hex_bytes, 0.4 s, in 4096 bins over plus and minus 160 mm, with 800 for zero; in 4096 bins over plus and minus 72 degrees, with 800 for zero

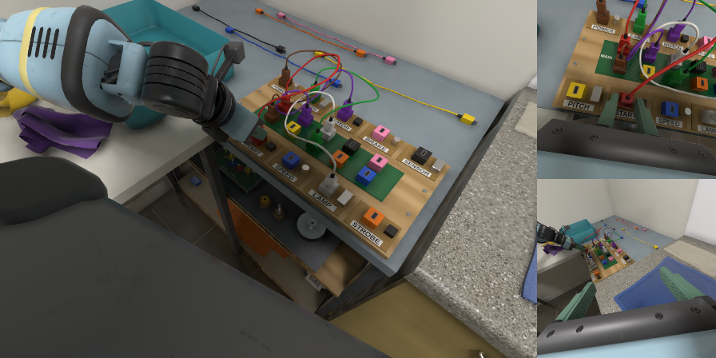R 447 162 15, -34 40 85, 93 -1 38, 110. L -28 348 364, 41 80 45, 72 2 -69, 29. Base. Head 28 55. Camera 1263, 0 82 57, 100 0 0

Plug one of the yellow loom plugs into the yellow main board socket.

800800800800800800000A5A72F46987A77C8B4BD2800800800800800
